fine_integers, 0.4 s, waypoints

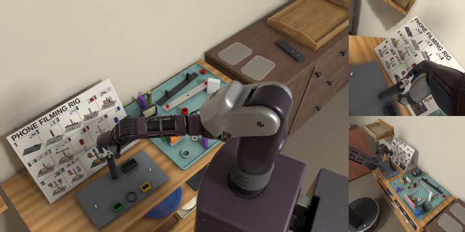R 551 -181 170, 0 1 -100, 100 4 0, 27, tips 12 12 104, 13 67 105, 5 37 68, -8 34 55, -18 33 50. Base. Camera 17 327 1184, 31 -58 -76, -89 -46 -1
55088,-18117,17023,-21723,-22676,-125,2725,1234,1203,10397,1289,6674,10519,489,3702,6778,-841,3400,5532,-1828,3252,4976,0,0,0

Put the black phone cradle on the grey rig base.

55087,-18149,17303,-21716,-22674,-82,2721,1252,1213,10400,1282,6656,10521,489,3702,6278,-842,3402,5577,-1814,3254,5007,-5,-2,-2
